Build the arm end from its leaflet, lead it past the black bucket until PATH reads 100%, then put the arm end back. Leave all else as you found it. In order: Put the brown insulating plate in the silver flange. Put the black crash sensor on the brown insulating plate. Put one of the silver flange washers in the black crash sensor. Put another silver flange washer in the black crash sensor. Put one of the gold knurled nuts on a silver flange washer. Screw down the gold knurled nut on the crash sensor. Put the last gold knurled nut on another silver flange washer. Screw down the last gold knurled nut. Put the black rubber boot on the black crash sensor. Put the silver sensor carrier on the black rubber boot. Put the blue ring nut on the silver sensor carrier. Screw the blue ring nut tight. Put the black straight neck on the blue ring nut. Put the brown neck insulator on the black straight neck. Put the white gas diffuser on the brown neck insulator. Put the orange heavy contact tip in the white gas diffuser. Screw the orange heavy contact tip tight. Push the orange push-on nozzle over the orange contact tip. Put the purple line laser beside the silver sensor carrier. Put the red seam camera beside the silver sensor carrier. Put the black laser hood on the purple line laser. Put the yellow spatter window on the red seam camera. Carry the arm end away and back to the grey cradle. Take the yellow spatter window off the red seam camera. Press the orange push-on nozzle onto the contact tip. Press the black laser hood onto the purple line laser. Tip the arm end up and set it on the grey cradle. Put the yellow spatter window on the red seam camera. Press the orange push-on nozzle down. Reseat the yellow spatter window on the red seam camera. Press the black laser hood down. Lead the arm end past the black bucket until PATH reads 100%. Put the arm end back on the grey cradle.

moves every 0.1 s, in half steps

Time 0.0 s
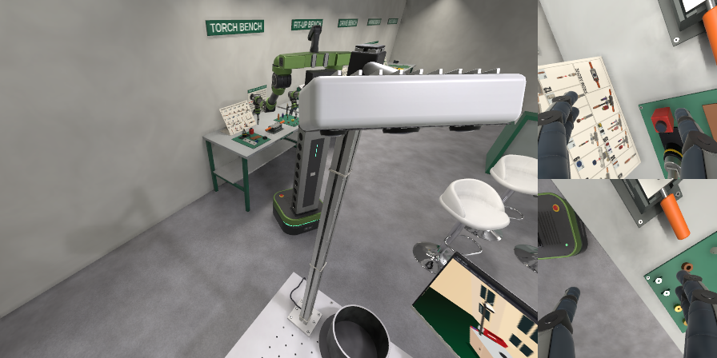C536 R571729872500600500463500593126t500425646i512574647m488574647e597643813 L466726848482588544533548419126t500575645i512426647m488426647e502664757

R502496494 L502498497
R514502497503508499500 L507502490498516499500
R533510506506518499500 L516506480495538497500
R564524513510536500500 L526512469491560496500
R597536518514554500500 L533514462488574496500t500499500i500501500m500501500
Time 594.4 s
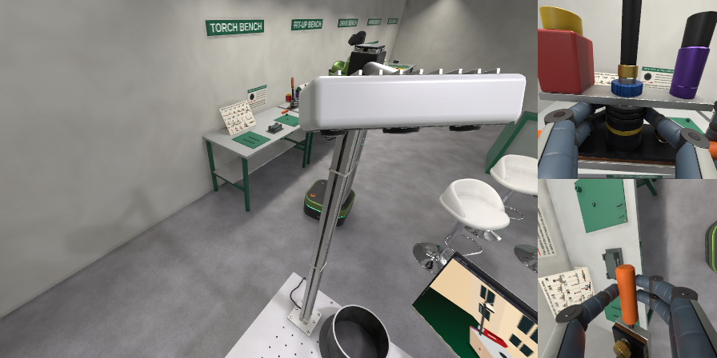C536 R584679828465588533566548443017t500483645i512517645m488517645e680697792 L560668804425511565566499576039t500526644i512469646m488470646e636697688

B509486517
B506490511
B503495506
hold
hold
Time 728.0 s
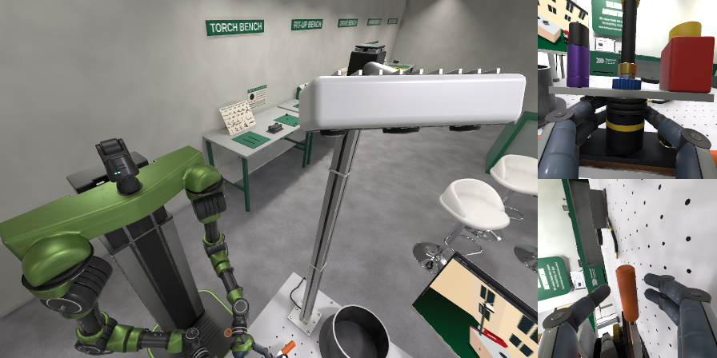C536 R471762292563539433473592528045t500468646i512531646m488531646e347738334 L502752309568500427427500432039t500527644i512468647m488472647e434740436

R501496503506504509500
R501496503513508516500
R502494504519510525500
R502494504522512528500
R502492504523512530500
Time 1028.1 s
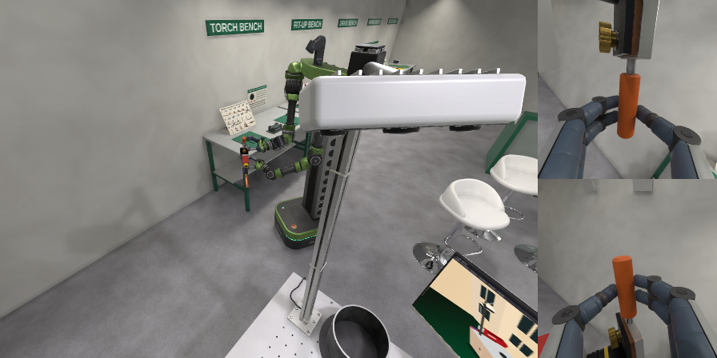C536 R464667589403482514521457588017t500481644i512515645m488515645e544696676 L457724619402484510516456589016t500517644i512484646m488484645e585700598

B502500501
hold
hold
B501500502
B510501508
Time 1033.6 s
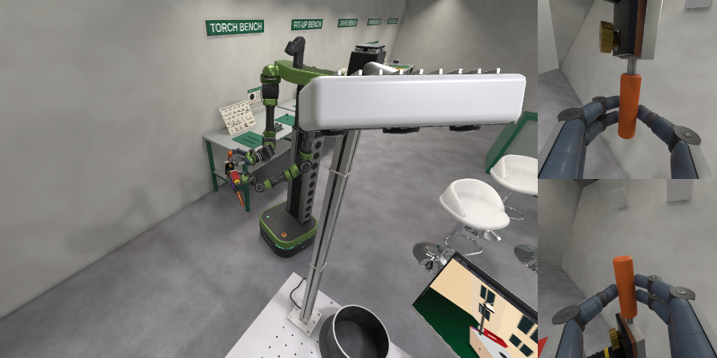C536 R447667541402482491500457590017t500481644i512515646m488516646e505696644 L434724568402484487495456590016t500518644i512485645m488485645e563700578

B505501504
B505500504
B505500504
B505500505
B506500505
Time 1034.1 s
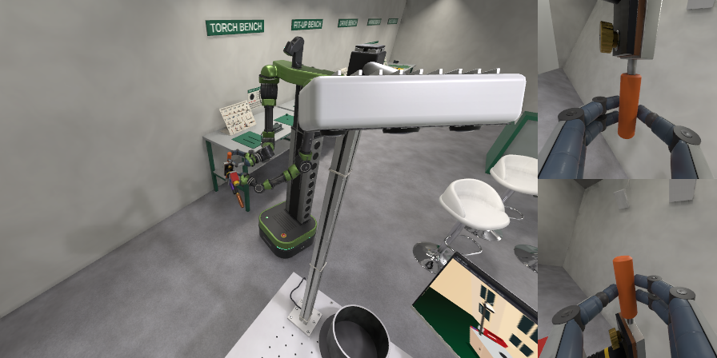C536 R447667538402482490499457590017t500481644i512515646m488516646e503696642 L433724565402484485494456590016t500518644i512484645m488485645e562700576

B506500504
B506501504
B505501505
B506500505
B506500505
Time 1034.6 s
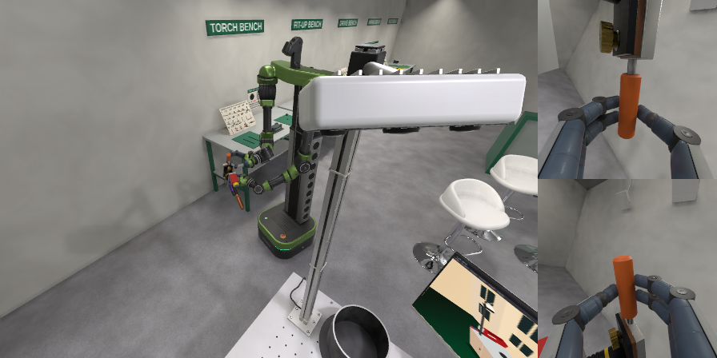C536 R446667534402482488497457590017t500481644i512515646m488516646e500696639 L432724561403484483492456590016t500518644i512484645m488485645e561700575

B506500505
B505501505
Rt500529485i500478490m500477489 B506500504
B506500504
B506500504
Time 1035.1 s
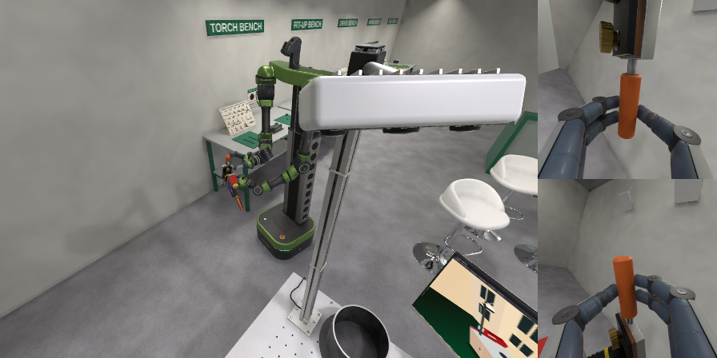C536 R445667530403481487496457590017t500481644i512515646m488516646e498696636 L430724557403484482491456590016t500518644i512484645m488485645e559700573

B505501505
B505501504
B505500504
B505500504
B504500504
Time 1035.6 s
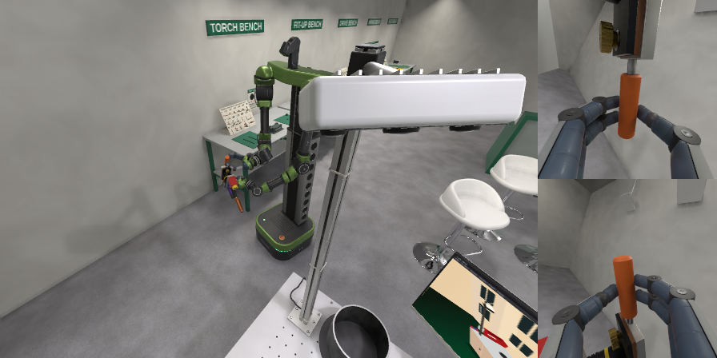C536 R445667527403481485494457590017t500481644i512515646m488516646e496696634 L430724554403484480489456589016t500518644i512484645m488485645e558700571

B504501504
B504500503
B504500503
B504500503
hold
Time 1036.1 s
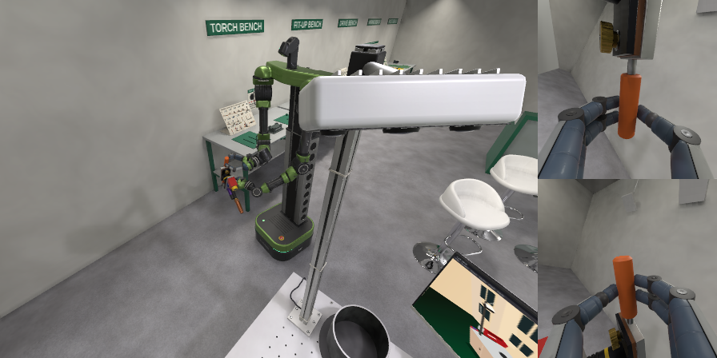C536 R445667525403481484493457590017t500481644i512515646m488516646e494696632 L429724551404484479488456589016t500518644i512484645m488485645e558700570

B503500502
B502500502
B502500502
B501500501
B502500501
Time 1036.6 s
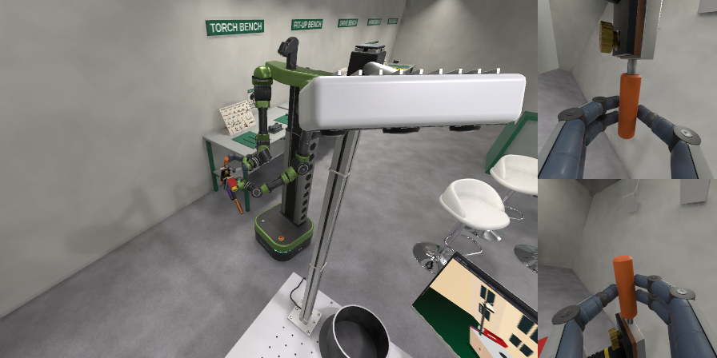C536 R444667523403481483493457590017t500481644i512515646m488516646e493696631 L429724550404484479488456589016t500518644i512484645m488485645e557700570

hold
hold
B503500502
B511501509
B524502520
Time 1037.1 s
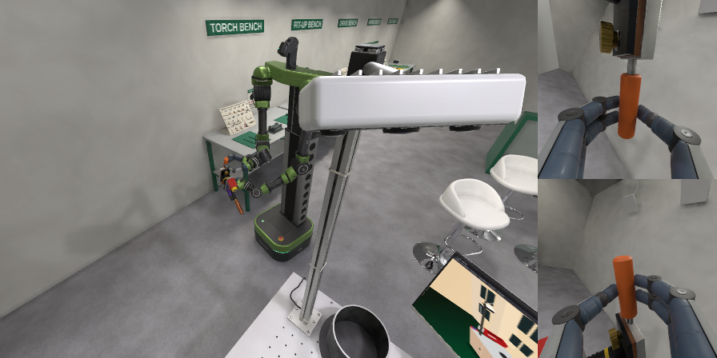C536 R445667522403481482492457590017t500481644i512515646m488516646e492696629 L428724548404483478487457589016t500518644i512484645m488485645e556700568

Lt500472486i500523489m500521490 B537503530
B547504538
B553505543
B554506544
B551505542
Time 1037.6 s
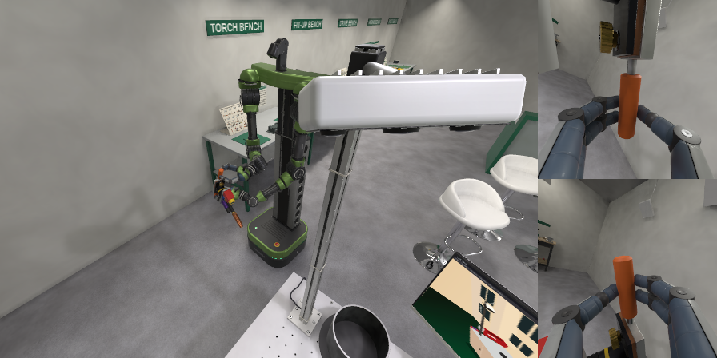C536 R442668492406482470480457588017t500481644i512515646m488516646e476696606 L422725516408484465475456586016t500518644i512484645m488485645e547700554

B544504536
B534503528
B521502518
B509500508
B503497504
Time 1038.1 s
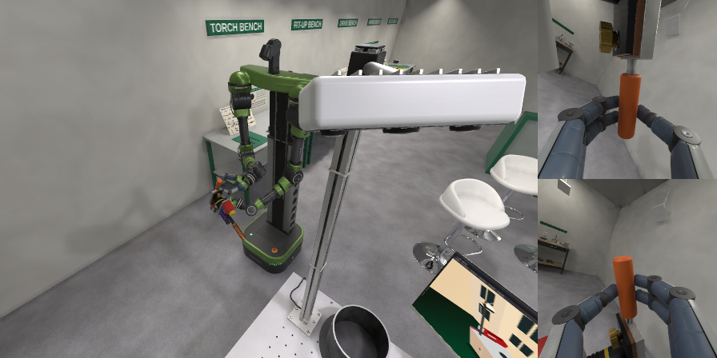C536 R444667473409482462472457586017t500481644i512515646m488516646e467696590 L422725495411484457468456584016t500518644i512484645m488485645e543700544

B504494506
B508490512
B512485517
B515481521
B519478526
